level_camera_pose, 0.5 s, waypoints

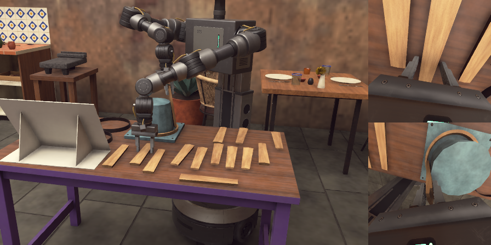R -65 427 1713, 13 99 5, -96 13 -25, 18. L -166 626 1428, 0 100 -1, -98 0 21, 54. Base. Camera 1380, 1 33 95, 100 -2 0
R484607678513599505404513475018 L459656607500600499402500521054 B500500500

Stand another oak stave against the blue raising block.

R484609678511599504404512474026 L458656607500600500402500520029
